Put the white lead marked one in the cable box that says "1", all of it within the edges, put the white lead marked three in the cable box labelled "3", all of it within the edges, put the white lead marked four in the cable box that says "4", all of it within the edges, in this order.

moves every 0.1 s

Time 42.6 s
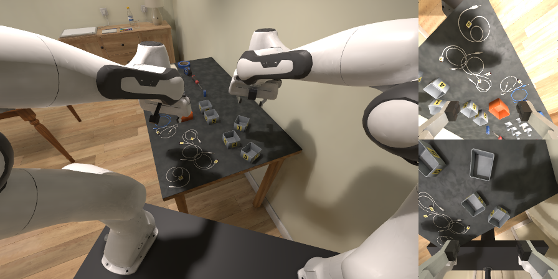C547 R547615414500600500597500476080e589540304 L459618389500600500403500524080e420532280

L500500500500500500460
R502500497 L502503501500499500460
R506500493 L506508502500497500460
R513500486 L513517504500493500500
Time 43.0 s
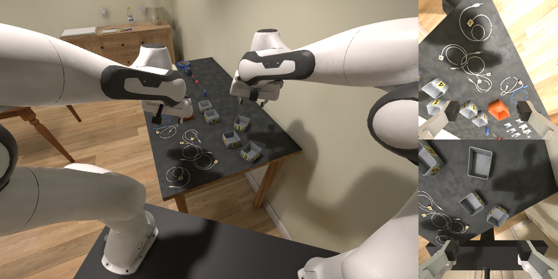C547 R549616412500600500597500476080e589539303 L461620390500600500402500520072e421532282

R520500477 L520528506500490500500
R528499468 L527538508500487500475
R534499462 L532544510501484500500
R536500458 L534548511501482500500
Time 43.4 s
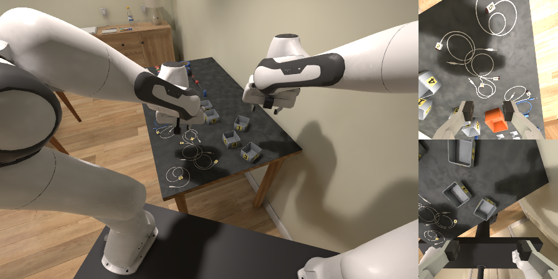C547 R560615400500600501597500477080e595532289 L471635393499600499400499501040e428528297

R537500456 L534549510501482499500
R538499457 L530547509501485499500
R538499457 L526542508501488499500
R537500457 L519532506501491499500
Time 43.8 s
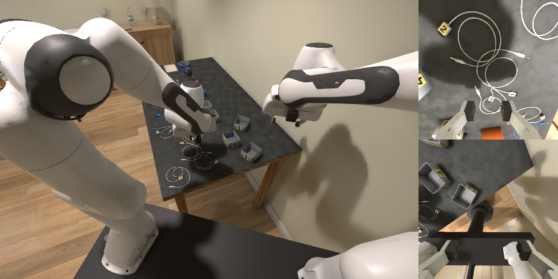C547 R578616378500600501597501476080e601528268 L485657397499600499403499475036e437529320

R537500456 L512520503501494499500
R537499456 L506510501
R538499457 L502504501
R534500461
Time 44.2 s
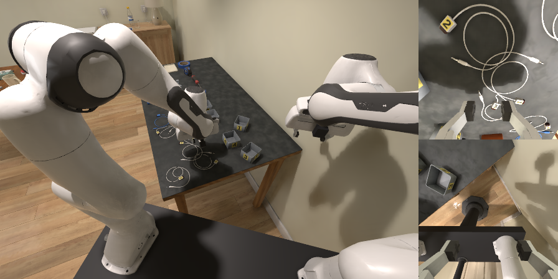C547 R595616359499600501597501477080e605529247 L487661398500600500404500472036e439531327

R529499466
R521499475
R514499484
R507500493
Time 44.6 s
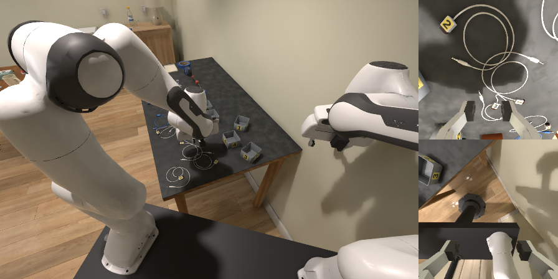C547 R603616350500600501597501477080e607533234 L487661398500600500404500472036e439531327

R503500498
hold
hold
L500501500
R500500500 L500506500
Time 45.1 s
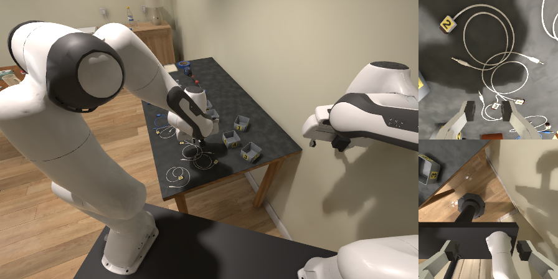C547 R603616350500600500597500476080e607534233 L487661398500600500404500472036e439531327

L501513500
L501523500
L501530500
L501529500
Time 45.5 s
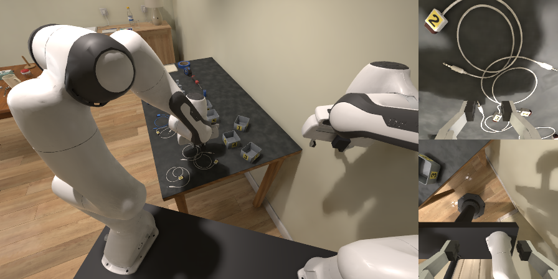C547 R603616349500600500597500476080e607534233 L488670398500600500404500472036e442534335

L501522500
L500512500
L499506500
L500502499
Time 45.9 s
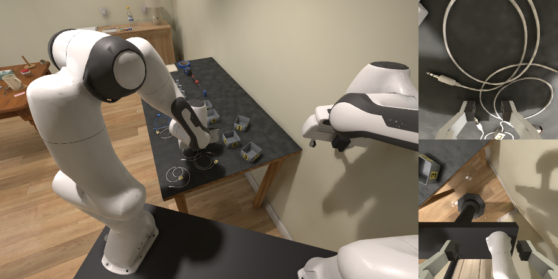C547 R603616349500600500597500476080e607534233 L488676398500600500404500472036e444537341

L501502499
L500502500
L500502500
L500502500
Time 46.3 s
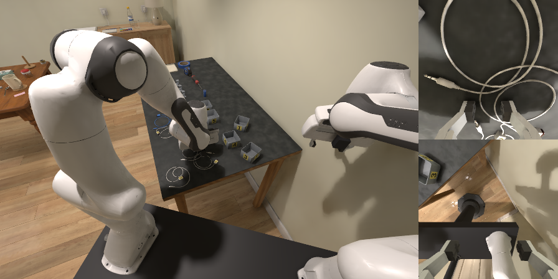C547 R603616349500600500597500476080e607534233 L488677398500600500404500472036e444538342

hold
hold
hold
L500500500500500500464
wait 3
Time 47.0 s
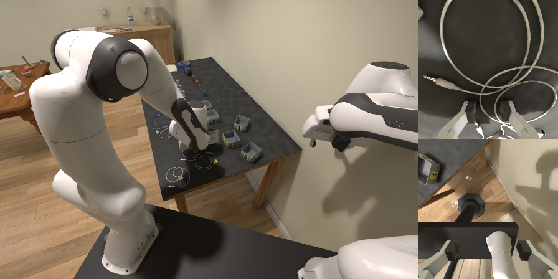C547 R603616349500600500597500476080e607534233 L488677398500600500404500472034e444538342

hold
hold
L500499500
L500495501500499500500
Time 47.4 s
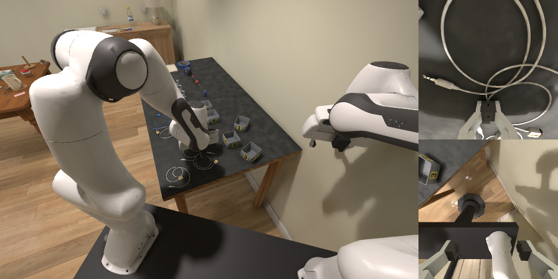C547 R603616349500600500597500476080e607534233 L488677398500600500404500472000e444538342

L500489503500498500500
L500482510500496500500
L501475516500493500500
L501469516500492500500
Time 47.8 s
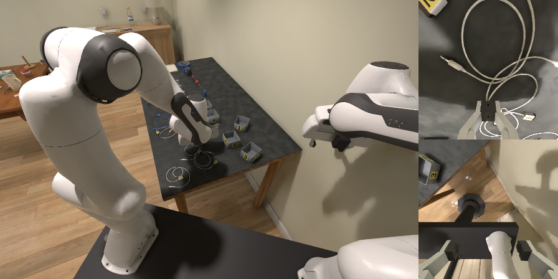C547 R603616349500600500597500476080e607534233 L488670402500600500406500466000e442535337

L501466511500492500500
L501465505500493500500
L502464502500495500500
L502463501500495500500
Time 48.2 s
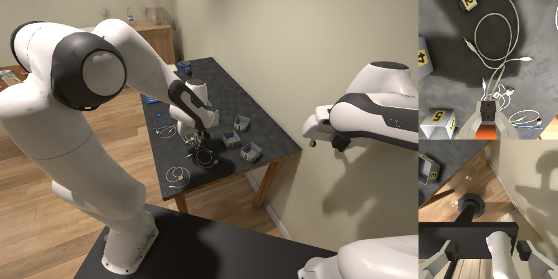C547 R603616349500600500597500476080e607534233 L489654405500600500410501456000e439531327

L502464501499494500500
L502464501499495500500
L502464501500495501500
L502465501500495501500
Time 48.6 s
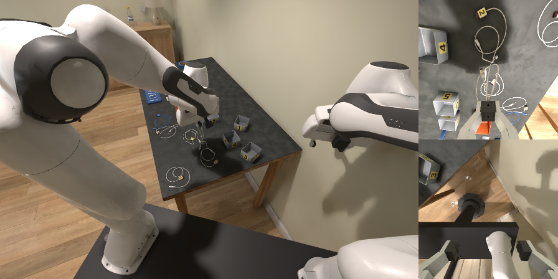C547 R603616349500600500597500476080e607534233 L489638405500600500414500449000e436529317

L502467502500495500500
L501476501499496500500
L500485501499498500500
L500493501500499500500
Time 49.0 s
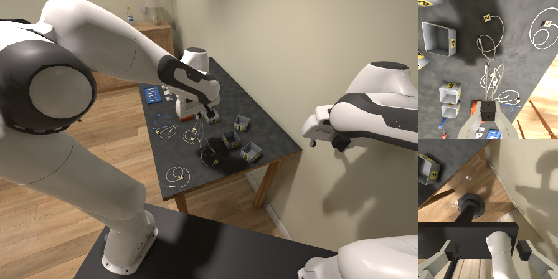C547 R603616349500600500597500476080e607534233 L490628406500600500417500444000e434528311

hold
hold
hold
hold
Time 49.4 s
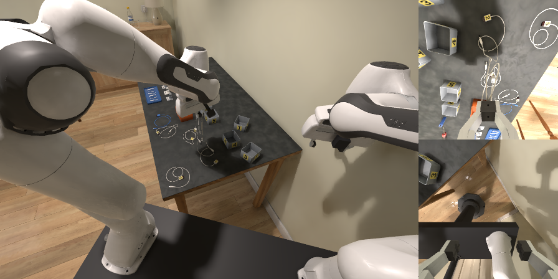C547 R603616349500600500597500476080e607534233 L490627406500600500418500443000e434528311

hold
hold
hold
hold
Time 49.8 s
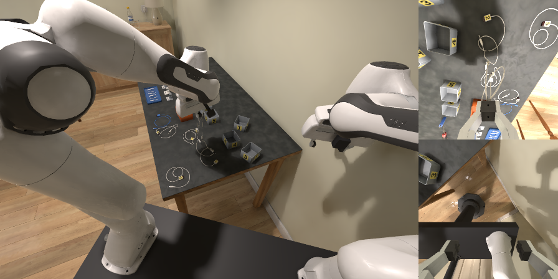C547 R603616349500600500597500476080e607534233 L490627406500600500418500443000e434528311

hold
hold
hold
hold
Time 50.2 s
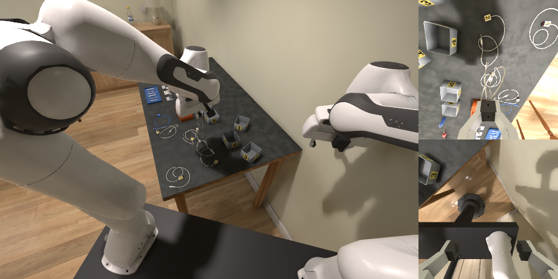C547 R603616349500600500597500476080e607534233 L490627406500600500418500443000e434528311

hold
hold
hold
hold
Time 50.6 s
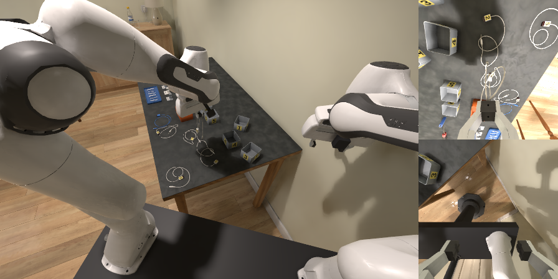C547 R603616349500600500597500476080e607534233 L490627406500600500418500443000e434528311

hold
hold
hold
hold
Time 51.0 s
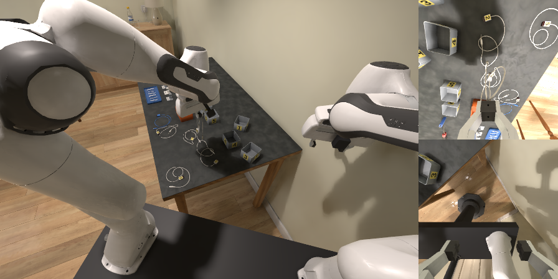C547 R603616349500600500597500476080e607534233 L490627406500600500418500443000e434528311

hold
hold
L504500502
L508500505
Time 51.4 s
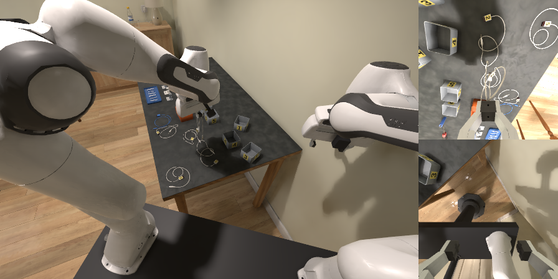C547 R603616349500600500597500476080e607534233 L490627406500600500418500443000e434528312

L512499508
L514498509
L517497511
L521496514
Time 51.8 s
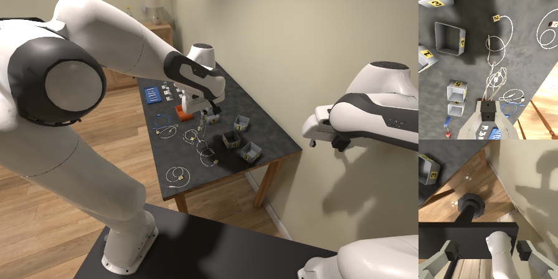C547 R603616349500600500597500476080e607534233 L497626410500600500418500443000e437529317

L529496520
L536496525
L542497528
L546496530
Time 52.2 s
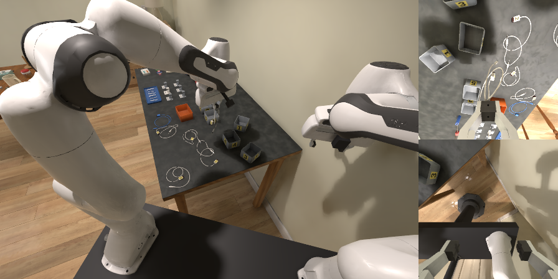C547 R603616349500600500597500476080e607534233 L512624421500600500418500443000e443533331

L548497531
L546497531
L543497528
L539498526
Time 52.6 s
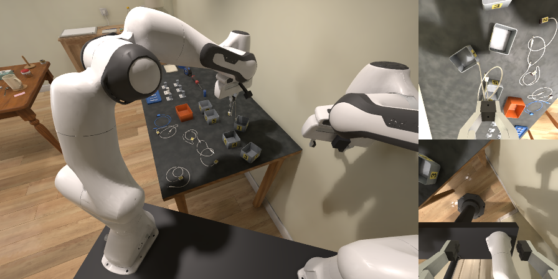C547 R603616349500600500597500476080e607534233 L532622434499600499418499443000e453544348

L533499522
L528500519
L522500514
L516500510
